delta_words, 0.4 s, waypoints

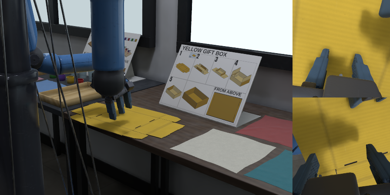R -97 489 1440, 14 97 18, 59 -23 77, 86. L -119 536 1553, 20 97 -15, -60 0 -80, 44. Base. Camera 553, 0 29 96, 100 -1 0

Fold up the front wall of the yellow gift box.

R left 21 down 40 near 28 tipaway 0 L down 6 tipaway 0 open 1 B500500500
